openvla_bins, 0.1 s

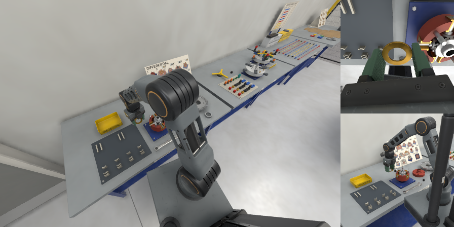R -195 36 684, 0 64 77, 70 -55 46, 51. Base. Camera 1564, 0 -63 -77

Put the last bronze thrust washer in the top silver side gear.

147 122 133 128 133 136 110 128 128 128
